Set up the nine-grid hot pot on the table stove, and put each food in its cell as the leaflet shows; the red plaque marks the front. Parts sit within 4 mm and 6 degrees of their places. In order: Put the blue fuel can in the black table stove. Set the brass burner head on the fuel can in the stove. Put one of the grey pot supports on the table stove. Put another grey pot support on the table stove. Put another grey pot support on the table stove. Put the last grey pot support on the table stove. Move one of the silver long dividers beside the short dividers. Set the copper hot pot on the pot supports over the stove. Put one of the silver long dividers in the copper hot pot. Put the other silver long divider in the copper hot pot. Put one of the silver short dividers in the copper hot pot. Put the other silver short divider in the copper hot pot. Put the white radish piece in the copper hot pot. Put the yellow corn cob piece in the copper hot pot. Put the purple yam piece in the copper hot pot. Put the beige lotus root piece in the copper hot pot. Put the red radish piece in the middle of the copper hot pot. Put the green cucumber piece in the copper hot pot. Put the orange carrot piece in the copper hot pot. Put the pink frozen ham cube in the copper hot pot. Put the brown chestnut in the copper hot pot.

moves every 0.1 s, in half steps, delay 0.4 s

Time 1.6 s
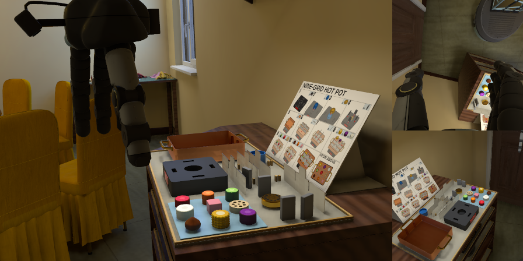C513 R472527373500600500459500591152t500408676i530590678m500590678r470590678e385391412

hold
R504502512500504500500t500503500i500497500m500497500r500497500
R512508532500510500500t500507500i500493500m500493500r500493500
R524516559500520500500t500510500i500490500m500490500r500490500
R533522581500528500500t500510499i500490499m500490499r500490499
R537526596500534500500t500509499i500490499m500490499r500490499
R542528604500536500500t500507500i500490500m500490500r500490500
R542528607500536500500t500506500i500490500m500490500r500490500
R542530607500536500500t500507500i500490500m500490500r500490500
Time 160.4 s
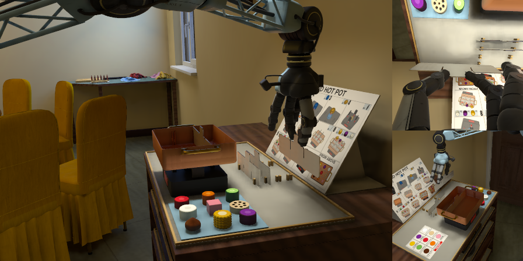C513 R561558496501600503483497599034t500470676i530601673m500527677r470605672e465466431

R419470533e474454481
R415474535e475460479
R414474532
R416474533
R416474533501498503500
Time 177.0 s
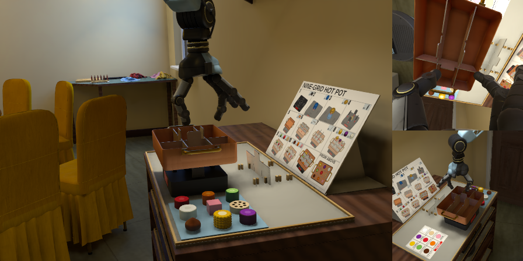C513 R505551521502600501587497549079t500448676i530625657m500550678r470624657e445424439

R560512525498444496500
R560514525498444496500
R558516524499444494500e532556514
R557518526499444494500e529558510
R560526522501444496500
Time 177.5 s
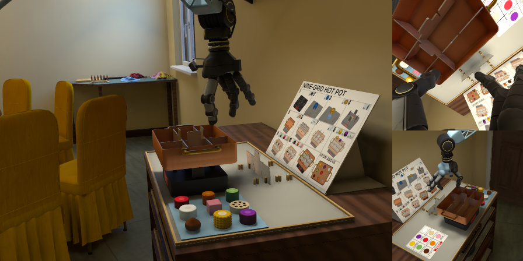C513 R522553528504600501547498588081t500447676i530625657m500551678r470625657e455438441

R560534522501444496500
R552550522501448496500
R547562519502454494500
R532562514501468496500e521560511
R516552505
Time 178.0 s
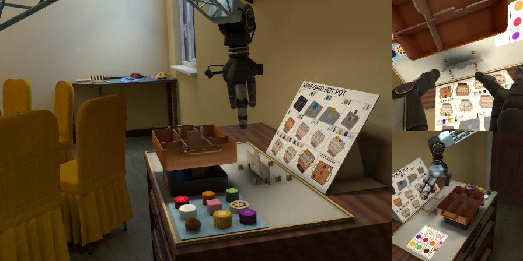C513 R536558533506600503503497600081t500447676i530625657m500551678r470625657e463454446

R502530501
R498512499501500498500
hold
hold
R500498500
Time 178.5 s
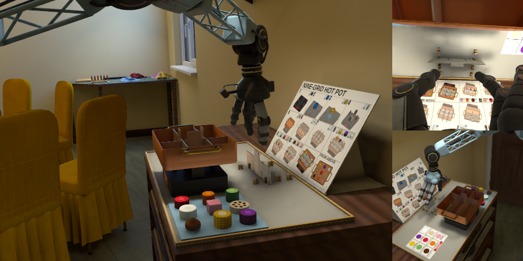C513 R543572536507600504480497598081t500447676i530625657m500551678r470625657e468466449

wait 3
R502516501t500503500m500497500
R502534501t500507500m500494500
R501546503499500502500t500510500m500490500
R501544503t500511500m500489500
R500540500t500512500m500489500
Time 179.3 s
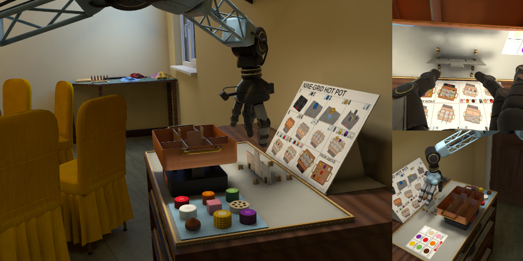C513 R543572536507600505480497598081t500447676i530625657m500551678r470625657e468466449

R500532500t500512500m500489500e504520501
R500518500t500512500m500488500e504516498
R500508500t500512500m500488500
Rt500504500m500497500
Rt500504499i500498502m500494498r500498502
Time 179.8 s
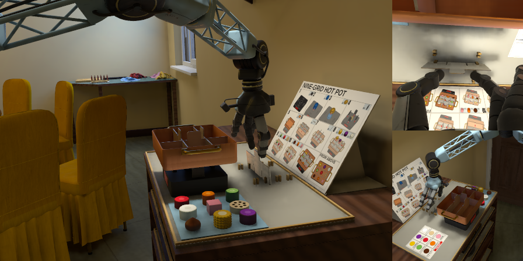C513 R543583537506600504480497598050t500462676i530625657m500535678r470625657e470472451

R500496500t500508497i500493506m500485495r500495504
R500484500t500513495i500493506m500478492r500493506
R500468500i500492506r500492506
R500450500t500515495i500492506m500478492r500492506
R497440501t500514496i500492506r500492506
